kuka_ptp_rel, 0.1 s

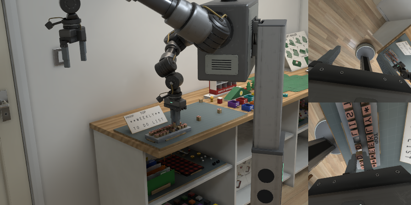R joints 69 29 -113 120 -69 -32 -62, 336 -201 74, 0 0 -100, 87 -49 0, 19. L joints 130 27 -127 89 -75 35 145, 563 290 472, 0 0 -100, 0 -100 0, 110. Torso joints 884. Base. Camera -202 1567 750, 33 -90 -30, -94 -33 -4

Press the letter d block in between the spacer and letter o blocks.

R: PTP_REL {A1 -0.54, A2 -0.07, A3 -0.13, A4 -0.86, A5 0.64, A6 -0.25, A7 -0.90}
R: GRIP(9.9)
L: PTP_REL {A1 0.02, A2 0.05, A3 -0.03, A4 -0.02, A5 0.00, A6 0.01, A7 -0.07}
